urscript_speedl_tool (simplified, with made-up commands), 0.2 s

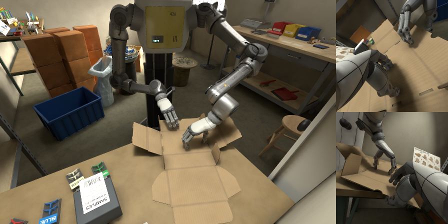R 59 598 644, 39 84 -38, 9 -45 -89, 42, tips 14 20 134, 25 78 135, 7 78 135, -11 77 132. L 149 600 519, 1 100 -7, 98 1 21, 66, tips 12 -12 134, 25 -95 135, 6 -92 135, -11 -93 131. Base. Camera 618, 2 63 78, 100 -3 0

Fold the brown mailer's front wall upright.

right: speedl(in_tool([0.012, 0.035, -0.040, 0.35, 0.00, 0.13]), a=5)
right: rq_move(235)
right: set_thumb([0.010, 0.068, -0.023])
right: set_index([-0.003, -0.036, -0.008])
right: set_middle([0.000, -0.017, -0.005])
right: set_ring([0.000, 0.000, 0.000])
left: speedl(in_tool([0.000, 0.000, 0.000, 0.00, 0.00, 0.00]), a=5)
left: rq_move(96)
left: set_thumb([0.000, 0.000, 0.000])
left: set_index([0.000, 0.000, 0.000])
left: set_middle([0.000, 0.000, 0.000])
left: set_ring([0.000, 0.000, 0.000])
set_base([0.000, 0.000, 0.00])
